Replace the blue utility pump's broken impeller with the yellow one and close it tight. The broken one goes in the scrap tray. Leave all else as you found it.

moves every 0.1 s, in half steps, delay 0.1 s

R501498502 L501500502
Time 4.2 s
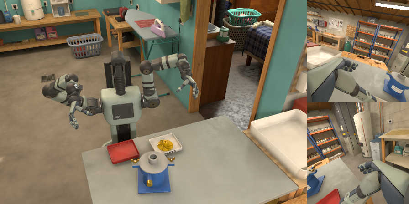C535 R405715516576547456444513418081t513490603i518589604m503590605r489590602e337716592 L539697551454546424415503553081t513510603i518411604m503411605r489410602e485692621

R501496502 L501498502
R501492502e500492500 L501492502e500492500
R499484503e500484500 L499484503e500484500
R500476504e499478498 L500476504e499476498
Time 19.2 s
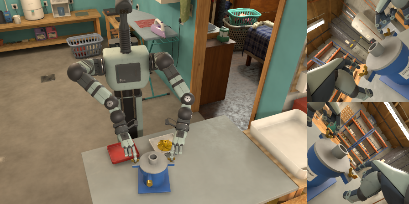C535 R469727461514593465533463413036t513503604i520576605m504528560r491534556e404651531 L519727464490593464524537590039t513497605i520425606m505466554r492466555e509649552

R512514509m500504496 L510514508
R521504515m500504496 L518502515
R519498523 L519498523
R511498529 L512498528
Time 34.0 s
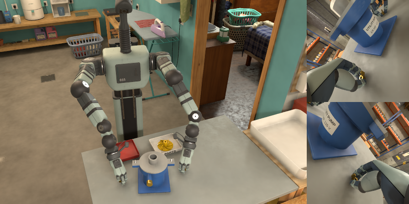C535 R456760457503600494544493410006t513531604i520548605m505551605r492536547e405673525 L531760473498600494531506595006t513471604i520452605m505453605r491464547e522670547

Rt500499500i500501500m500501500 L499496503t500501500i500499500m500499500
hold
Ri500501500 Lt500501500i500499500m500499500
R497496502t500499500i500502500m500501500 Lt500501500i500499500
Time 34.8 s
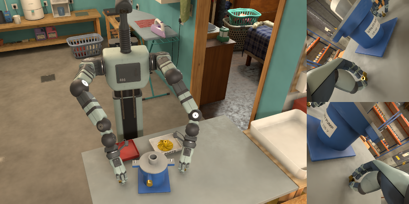C535 R456757456503600494544493410018t513525605i520554605m505556606r492535548e405671525 L531757473497600494531507595018t513477604i520446605m505447605r492464548e521668547

R495436503502506492500i500508500m500507500r500499505 L497436502497490507500t500511500i500488500m500488500r500502505
R492430502503512486500i500505500r500500504 L497430502496482512500t500512500i500488500m500489500r500501504
R489426502504518483500r500500503 L497426502496476517500t500512500i500488500m500489500
R489426502505520481500r500500502 L497426502495474519500t500511500i500490500m500490500
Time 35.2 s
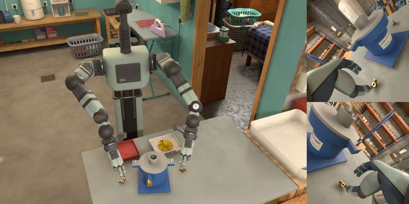C535 R455743457511599495537491407037t513515605i520564605m505565606r492534554e400663527 L530743472492599491521511597046t513490604i520432605m505432605r492467554e519658549

R489426502505520478500e464476510 L496426500495472519500t500506500
R489426502507520477500e466482509 L494428499495470519500r500500501
R487428501506520480500 L481436495494470520500
R489434502505518481500 L469446491494470520500
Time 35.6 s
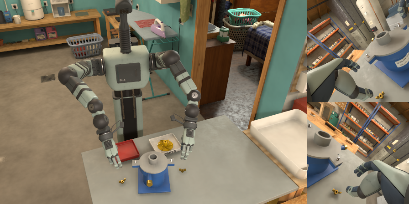C535 R454727456526596496521491403038t513515605i520564605m505565606r492534555e392656530 L529728471480597484498516599062t513498604i520424605m505424605r492467555e517646554

R492450502505514485500 L454458486494470520500
R497470502504508491500 L442468482494472520500
R498486501 L436474480494472520500
R499494503499502498500 L436476480494470520500
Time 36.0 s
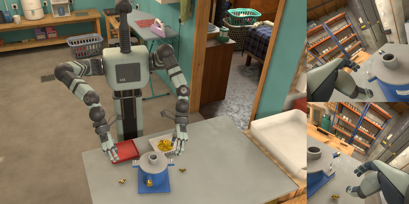C535 R453717456535594496511492401038t513514605i520564605m505565606r492534555e388652532 L517719467470592474473518595062t513498604i520424605m505424605r492467556e510639558

L439482481495470519500e479494504
R499498503500500500500 L440488483495470519500e494498501
L443498483494470520500e491508494
L446506484494472520500e493518488
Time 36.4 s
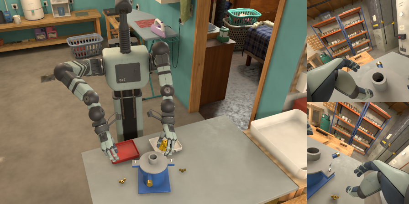C535 R453717456535593496510492401038t513514605i520564605m505565606r492534555e388652532 L503716463464586463450515585062t513498604i520424605m505423605r492467556e505636559

L457516487495478515500e499526484
L469524491497482511500e505530481
L483530496497490507500
L497536502
